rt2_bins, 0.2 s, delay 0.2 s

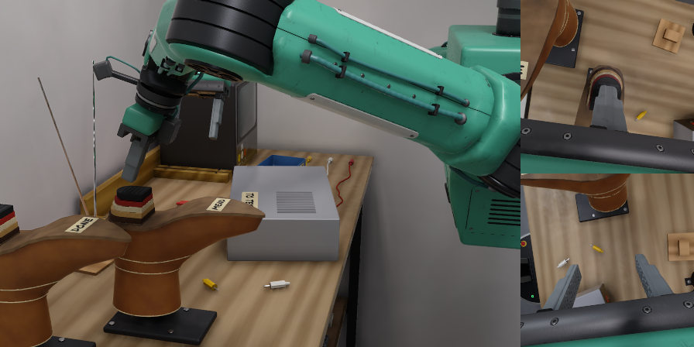R 600 -81 1087, 1 47 -88, 100 -3 0, 69. L 636 131 1070, 39 -1 -92, -1 -100 1, 0. Base. Camera 223 1058 1391, 20 -93 -31, -98 -21 0

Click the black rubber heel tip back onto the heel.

0 128 128 128 128 128 128 94 127 128 123 128 128 128 255 128 128 128
